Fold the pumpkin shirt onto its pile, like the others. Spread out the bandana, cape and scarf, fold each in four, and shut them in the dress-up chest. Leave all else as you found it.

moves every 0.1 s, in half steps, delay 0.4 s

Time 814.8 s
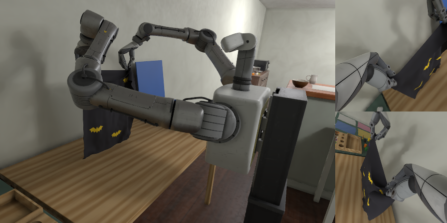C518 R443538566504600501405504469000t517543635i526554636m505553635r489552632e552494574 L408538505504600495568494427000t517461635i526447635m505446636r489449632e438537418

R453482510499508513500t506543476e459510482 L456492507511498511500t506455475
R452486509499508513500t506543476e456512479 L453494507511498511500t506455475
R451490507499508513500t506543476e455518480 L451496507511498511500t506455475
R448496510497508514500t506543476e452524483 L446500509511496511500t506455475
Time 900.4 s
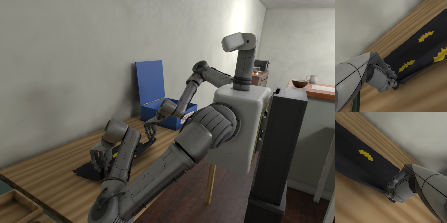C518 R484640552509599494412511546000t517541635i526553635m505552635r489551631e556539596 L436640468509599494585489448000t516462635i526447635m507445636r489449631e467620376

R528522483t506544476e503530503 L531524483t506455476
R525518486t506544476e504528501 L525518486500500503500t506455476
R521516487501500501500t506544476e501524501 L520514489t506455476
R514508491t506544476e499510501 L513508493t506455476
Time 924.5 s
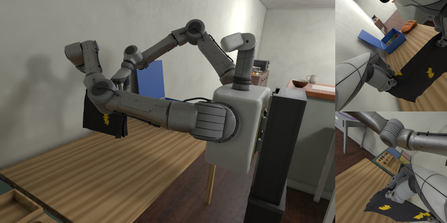C518 R446568511500600499451500413000t516538635i526552635m509554636r489552632e534485550 L405569534489599506451500413000t517460634i526445636m504444635r489448632e446549446

Rt507547475 Lt506458477
Rt507547475 Lt506458477
Rt507547475 Lt506458477
Rt507547475 Lt506458477
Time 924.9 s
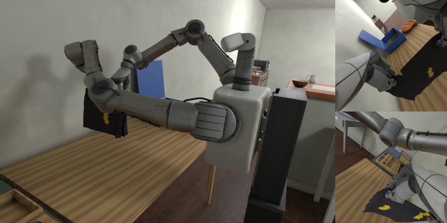C518 R445568511500600499451499413000t516538635i526552635m509554636r489552632e534485550 L404569534488599506451500413000t517460634i526445636m504444635r489448632e446549447

Rt507547475 Lt506458477
Rt507547475 Lt506458477
Rt507547475 Lt506458477
Rt507547475 L500496497t506458477
R503494497t507547475e494508506 L503492497t506458477
R503490497503502500500t507547475e496508507 L504488496t506458477
R504486499t507547475e497508508 L504486496501500501500t506458477
R504486496t507547475e496508507 L504484496t506458477
R503488497t507547475e494510506 L504486496t506458477
Rt507547475 L503490497t506458477
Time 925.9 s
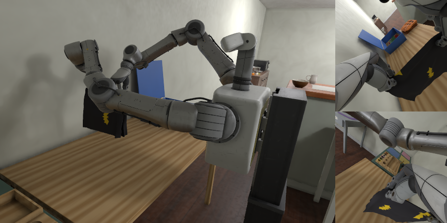C518 R445568511500600499451499413000t516538635i526552635m509554636r489552632e534485551 L404568534488599506451500413000t517460634i526445636m504444635r489448632e446549447

Rt507547475 L503494497t506458477
Rt507547475 Lt506458477
Rt507547475 Lt506458477
Rt507547475 Lt506458477
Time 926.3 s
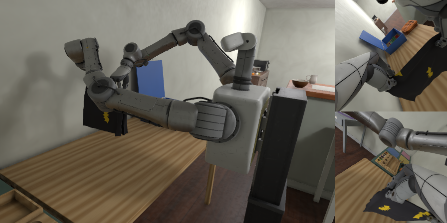C518 R445566510500600501451500413000t516538635i526552635m509554636r489552632e535486552 L405566533488599507451500413000t517460634i526445636m504444635r489448632e446548446

Rt507547475 Lt506458477 B500499500
Rt507547475 Lt506458477 B500495500
Rt507547475 Lt506458477 B500489500
Rt507547475 Lt506458477 B500483500
Rt507547475 Lt506458477 B500477500
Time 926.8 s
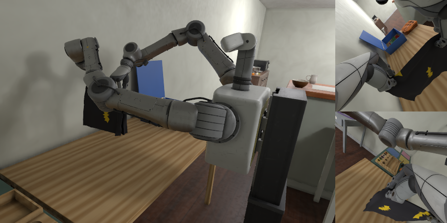C518 R445565510500600500451500413000t516538635i526552635m509554636r489551631e535486552 L405565533488599507451500413000t517460634i526445636m504444635r489448632e446548446

Rt507547475 Lt506458477 B500472500
Rt507547475 Lt506458477 B500466500
Rt507547475 Lt506458477 B500461500
Rt507547475 Lt506458477 B500456501
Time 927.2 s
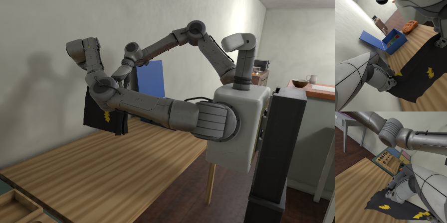C518 R447565513500600501451501413000t516538635i526552635m509554636r489551631e537486556 L406565536488599507451500413000t517460634i526445636m504444635r489448632e448548450

Rt507547475 Lt506458477 B500452500
Rt507547475 Lt506458477 B500447500
Rt507547475 Lt506458477 B500443500
Rt507547475 Lt506458477 B500439501
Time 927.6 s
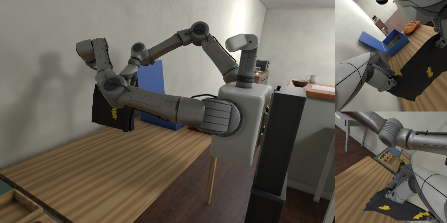C518 R454565526500600501451501413000t516538635i526552635m509554636r489551631e543486568 L413565548488599507451500413000t517460634i526445636m504444635r489448632e454548462

Rt507547475 Lt506458477 B499435500
Rt507547475 Lt506458477 B499432500
Rt507547475 Lt506458477 B500429500
Rt507547475 Lt506458477 B500427500
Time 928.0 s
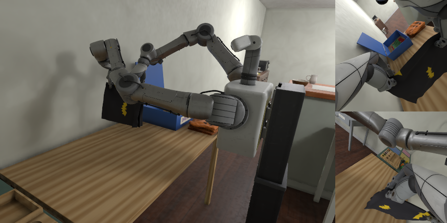C518 R464565545500600501451501413000t516538635i526552635m509554636r489551631e554486587 L424565567488599507451500413000t517460634i526445636m504444635r489448632e465548481

R503498500t507547475 Lt506458477 B500426500
Rt507547475 Lt506458477 B500425501
Rt507547475 L503496497t506458477 B500424501
Rt507547475 Lt506458477 B500423500
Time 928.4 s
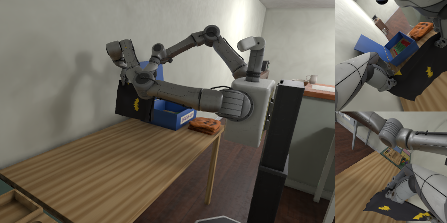C518 R478565569500600501451501413000t516538635i526552635m509554636r489551631e568486611 L438565592488599507451500413000t517460634i526445636m504444635r489448632e479548505

Rt507547475 Lt506458477 B500423500
Rt507547475 Lt506458477 B500424500
Rt507547475 Lt506458477 B499424500
Rt507547475 Lt506458477 B499426500
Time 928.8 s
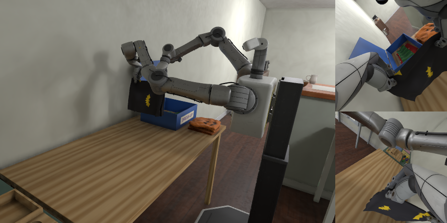C518 R493565597500600500451500413000t516538635i526552635m509554636r489551631e583486639 L453565619488599507451500413000t517460634i526445636m504444635r489448632e494548532

Rt507547475 Lt506458477 B500428501
Rt507547475 Lt506458477 B500431500
Rt507547475 L499498496501500501500t506458477 B500432500
Rt507547475 Lt506458477 B500436500
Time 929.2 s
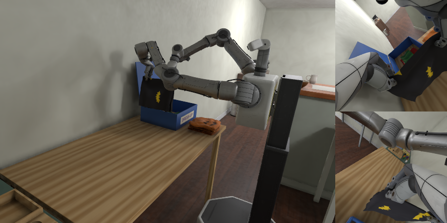C518 R509565625500600500451500413000t516538635i526552635m509554636r489551631e598486667 L469566648488599507451500413000t517460634i526445636m504444635r489448632e510548561

Rt507547475 Lt506458477 B500440501
Rt507547475 Lt506458477 B500444500
Rt507547475 Lt506458477 B500447500
Rt507547475 Lt506458477 B500452500
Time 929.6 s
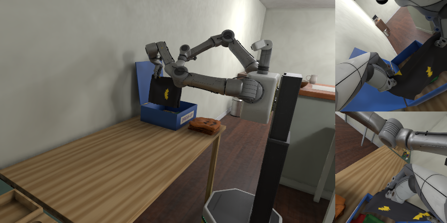C518 R523565651500600500451500413000t516538635i526552635m509554636r489551631e613486693 L483566673488599507451500413000t517460634i526445636m504444635r489448632e524548586

Rt507547475 Lt506458477 B500457501
Rt507547475 Lt506458477 B500462500
Rt507547475 Lt506458477 B500467500
Rt507547475 Lt506458477 B500473500
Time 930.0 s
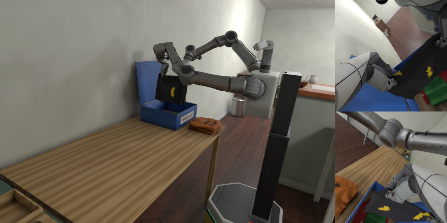C518 R535565672500600500451500413000t516538635i526552635m509554636r489551631e624486714 L495565694487599507451500413000t517460634i526445636m504444635r489448632e536548607

Rt507547475 Lt506458477 B500479500
Rt507547475 Lt506458477 B500485500
Rt507547475 Lt506458477 B500490500
Rt507547475 Lt506458477
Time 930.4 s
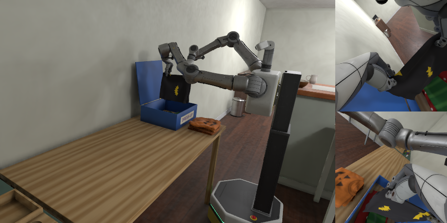C518 R543565686500600500451500413000t516538635i526552635m509554636r489551631e632486728 L502565709487599507452500413000t517460634i526445636m504444635r489448632e544548622

Rt507547475 Lt506458477
Rt507547475 Lt506458477
Rt507547475 Lt506458477
Rt507547475 Lt506458477
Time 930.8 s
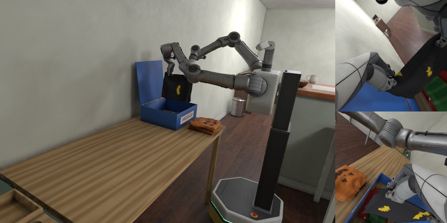C518 R546565693500600500451500413000t516538635i526552635m509554636r489551631e635486734 L506565715487599507452500413000t517460634i526445636m504444635r489448632e547548628

Rt507547475 Lt506458477
Rt507547475 Lt506458477
Rt507547475 Lt506458477
Rt507547475 Lt506458477
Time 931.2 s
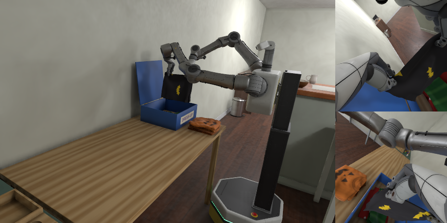C518 R546565692500600500451500413000t516538635i526552635m509554636r489551631e636486735 L506565715487599507452500412000t517460634i526445636m504444635r489448632e547548628

Rt507547475 Lt506458477
Rt507547475 Lt506458477
Rt507547475 L504498499t506458477
Rt507547475 Lt506458477
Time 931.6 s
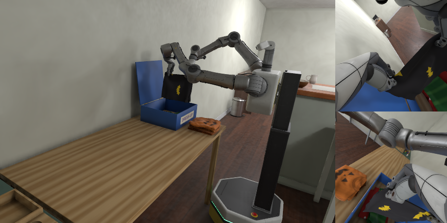C518 R546565692500600500451500413000t516538635i526552635m509554636r489551631e636486735 L506565715487599507452500412000t517460634i526445636m504444635r489448632e547548628

Rt507547475 L503498497t506458477
Rt507547475 Lt506458477
Rt507547475 Lt506458477
Rt507547475 Lt506458477
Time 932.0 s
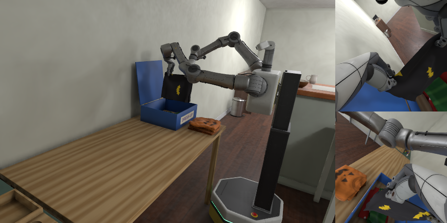C518 R546565692500600500451500413000t516538635i526552635m509554636r489551631e636486735 L506566715487599507452500412000t517460634i526445636m504444635r489448632e547548628

Rt507547475 Lt506458477
Rt507547475 Lt506458477
Rt507547475 Lt506458477
Rt507547475 Lt506458477
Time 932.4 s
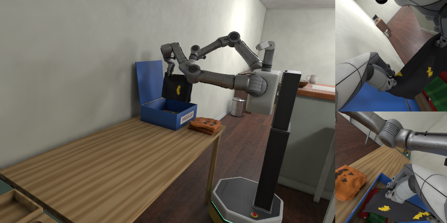C518 R546565692500600500451500413000t516538635i526552635m509554636r489551631e636486735 L506566715487599507452500413000t517460634i526445636m504444635r489448632e547548628

Rt507547475 Lt506458477
Rt507547475 Lt506458477
Rt507547475 Lt506458477
Rt507547475 Lt506458477
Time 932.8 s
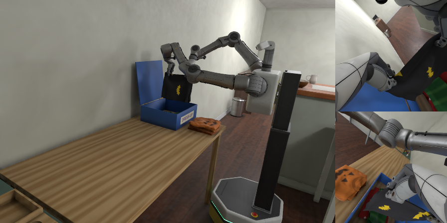C518 R546565692500600500451500413000t516538635i526552635m509554636r489551631e636486735 L506566715487599507452500412000t517460634i526445636m504444635r489448632e547548628

Rt507547475 Lt506458477
Rt507547475 Lt506458477
Rt507547475 Lt506458477
Rt507547475 Lt506458477
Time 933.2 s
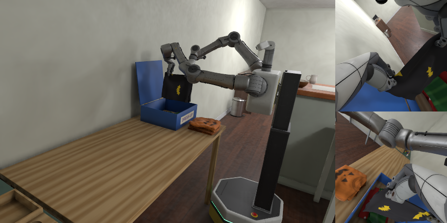C518 R546565692500600500451500413000t516538635i526552635m509554636r489551631e636486735 L506566715487599507452500412000t517460634i526445636m504444635r489448632e547548628

R503498500t507547475 Lt506458477
R506502506t507547475 L506500503t506458477
R509504514t507547475e499516518 L510504513t506458477
R514510523t507547475e502524533 L514510523501500501500t506458477
R517514531t507547475e504530541 L519514530501500504500t506458477
R517520534t507547475e504532544 L521520532501500504500t506458477
R519524535t507547475e504536544 L520522531501500504500t506458477
R517526528t507547475e504538541 L519526527504500504500t506458477
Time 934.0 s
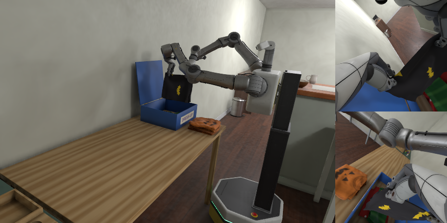C518 R547566694500600501451501413000t516538635i526552635m509554636r489551631e636487736 L507567717487599507452500412000t517460634i526445636m504444635r489448632e547548629

R516528524t507547475 L516530524t506458477
R513532521t507547475 L513532518503500503500t506458477
R510536518t507547475 L511534517t506458477
R509540514t507547475 L509538514t506458477
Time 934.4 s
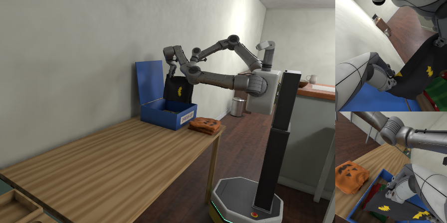C518 R550571702500600500451500413000t516538635i526552635m509554636r489551631e639492745 L510571724485599508452500412000t517460634i526445636m504444635r489448632e549551632

R507544513t507547475 L509540511t506458477
R507544507t507547475 L506542506t506458477
R504544501500500500500t507547475 L504542501t506458477
R500542494t507547475 L500540494t506458477
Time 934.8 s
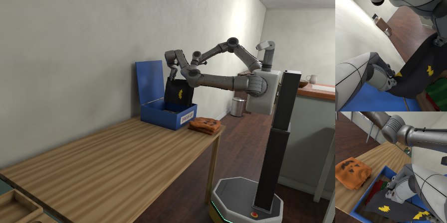C518 R552578706500600500451500413000t516538635i526552635m509554636r489551631e640497751 L512578729483598509452500412000t517460634i526445636m504444635r489448632e550556634

R497542486t507547475 L497538486t506458477
R493540479t507547475 L491538480t506458477
R490540476t507547475 L490536476t506458477
R489536475t507547475 L489534475t506458477
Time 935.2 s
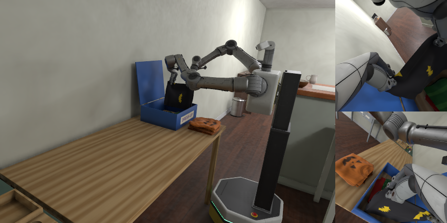C518 R553588708500600500451500413000t516538635i526552635m509554636r489551631e639502754 L513588730483598509452500412000t517460634i526445636m504444635r489448632e551562634

R489534475t507547475 L487534473t506458477
R489532472t507547475 L489532472499502499500t506458477
R486532469t507547475 L487532470t506458477
R486532469t507547475 L486528469499500499500t506458477
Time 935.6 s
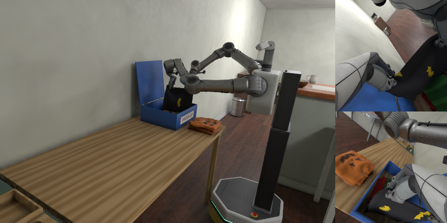C518 R551597704500600500451500413000t516538635i526552635m509554636r489551631e634507754 L511596727483598509452500412000t517460634i526445636m504444635r489448632e550568631

R486532469t507547475 L484530468t506458477
R486532469t507547475 L486530469t506458477
R486532469t507547475 L487530470t506458477
R487532468t507547475 L487530470t506458477
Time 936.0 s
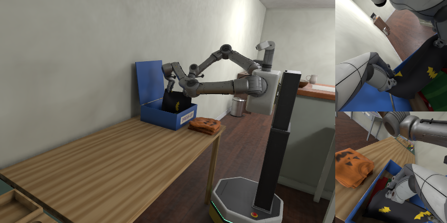C518 R548605699501600500451501413000t516538635i526552635m509554636r489551631e628512751 L508603721484598509451500413000t517460634i526445636m504444635r489448632e549573627

R487532470t507547475 L487530470499500499500t506458477
R487530470t507547475 L487532470t506458477
R487532470t507547475 L486530472t506458477
R487532470t507547475 L486532472t506458477
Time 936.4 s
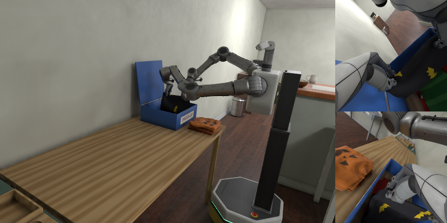C518 R544612693500600500451501413000t516538635i526552635m509554636r489550631e622517748 L504610715484598509451500413000t517460634i526445636m504444635r489448632e548577622

R487532470t507547475 L487532470t506458477
R487532470t507547475 L487530470500500500500t506458477
R487532470t507547475 L487530470t506458477
R486530469t507547475 L487530473499500499500t506458477
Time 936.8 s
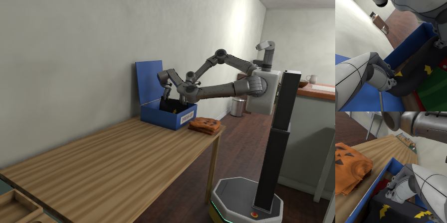C518 R541619687501600500451501413000t516538635i526552635m509554636r489551631e617523745 L501617709485599508451500413000t517460634i526445636m504444635r489448632e547581618

R486530472t507547475 L487530473t506458477
R487532470t507547475 L487530473t506458477
R487532470t507547475 L487530470500500500500t506458477
R487532470t507547475 L487530470t506458477
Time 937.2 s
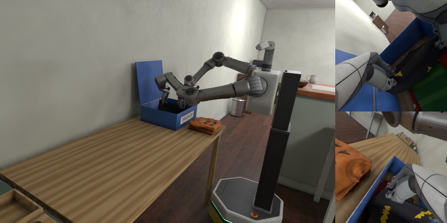C518 R538626681501600500451501413000t516538635i526552635m509554636r489550631e612529740 L498624703486599508451500413000t517460634i526445636m504444635r489448632e547584614

R487532470t507547475 L487532470499500499500t506458477
R487530470t507547475 L487530473t506458477
R487530470t507547475 L487528473t506458477
R487528473t507547475 L487526473500500500500t506458477
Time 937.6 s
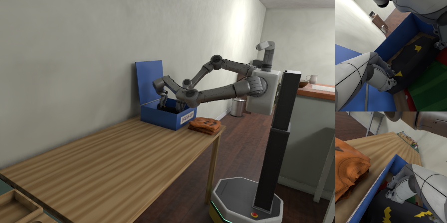C518 R535633675501600500451501413000t516538635i526552635m509554636r489550631e608535736 L495631697487599508451500413000t517460634i526445636m504444635r489448632e547587611

R487524473t507547475 L490524473t506458477
R491520477t507547475 L493520479t506458477
R494514483t507547475 L494514483t506458477
R497506492t507547475 L499506490t506458477
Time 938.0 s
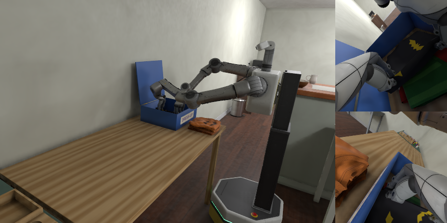C518 R531640669501600500451501413000t516538635i526552635m509554636r489550631e604541730 L491638691488599507451500413000t517460634i526445636m504444635r489448632e547589610

R501500496t507547475 Lt506458477
Rt507547475 Lt506458477
Rt507547475 Lt506458477
Rt507547475 Lt506458477
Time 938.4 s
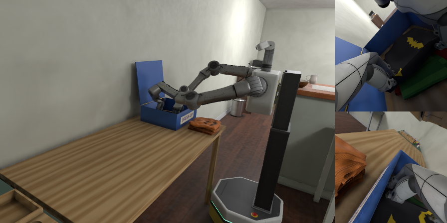C518 R529645665501600500451501413000t516538635i526552635m509554636r489550631e601546726 L489642687488599507451500413000t517460634i526445636m504444635r489448632e547590608

Rt507547475 Lt506458477
R503498500496500501500t506543479i493480490m497489494r500498498 L503498500496500501500t505462480i493523488m502509494r500498500
R504498501493500504500t502521491i498500499m498502497r500509500 L503496500493500504500t501482492i497505497m502497498r500488501
R504498504490500507500t499496498i500516500m499517500r500520501 L501496499489500506500t498507499i499485500m502484500r500475502e500482514
R504498501489500506500t498485499i500519500m499518500r500524501 L501496496487500507500t497517500i500480500m500485500r500483500
R503498500489500506500t497479501i499523499m498519500r500517500 L501494493487500507500t496521501i499478499m500482500r500492498
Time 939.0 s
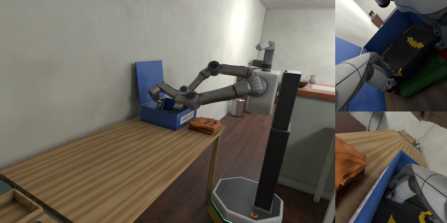C518 R529645665500600500451500413000t516538635i526552635m509554636r489550631e601547725 L489642687488599507451500413000t517460634i526445636m504444635r489448632e547590608

R501496499490500507500t498487501i499514500m498510500r500510499 L501494493487500507500t498513501i500488499m500491500r500494498
R503498497490500507500t499496500i499506500 L500494492489500506500t499504501i500496500
R503496497489500506500t500501500r500501500 L500496494489500506500t500499500
R501498496489500506500t500501500i500499500 L501496496487500507500m500501500r500499500
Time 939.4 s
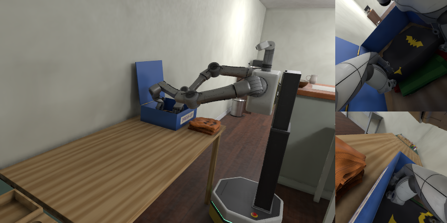C518 R529645665497600494452493413015t516536633i525565635m508568635r489569632e603551730 L488642686484599500452492413016t516465633i525433636m506430635r489427633e547588609

R500498497489500506500 L504494499489500509500i500501500
R500496497493500504500 L503494497492500506500
R501496496 L503494494
R501496493499500501500 L501496493
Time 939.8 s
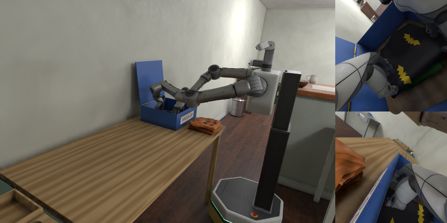C518 R529644664493599487452485414039t514523634i524579635m506578635r488579631e606557735 L487642684480598492452483414040t514477634i525421636m506421635r489422631e547586610

R501496493 L501496493
R500496494 L500496494
R499498496 L500496494
R499498493 L500498492
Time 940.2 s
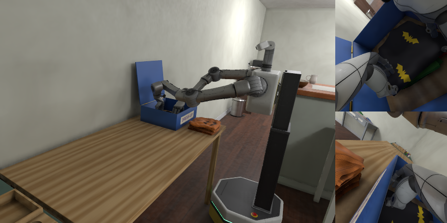C518 R528644663490598482453479414038t514524634i524578635m506578635r489578631e607561737 L487641684476596486453476415037t514476634i525422636m506422635r489422631e546586611

R497498489 L499498490
R494498486 L496498487
R493500484 L496498484
R493500484 L496498484
